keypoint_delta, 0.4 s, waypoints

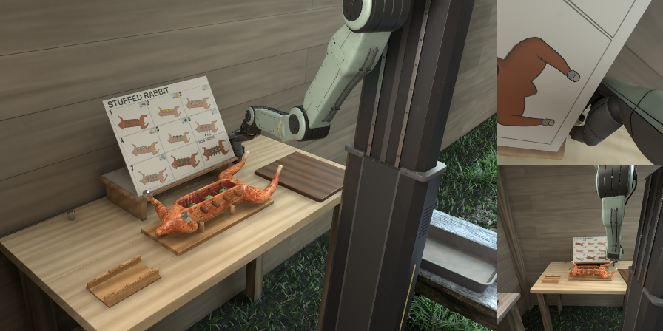R -23 818 1697, 0 100 0, -52 0 86, 19, tips 20 30 149, 20 83 150, 8 53 89, -14 48 80. Base. Camera 839, 2 44 90, 100 -4 0

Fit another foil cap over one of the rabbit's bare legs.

R501501500495501507502501495t500505500i500494500m500500500r500500500 B500500500
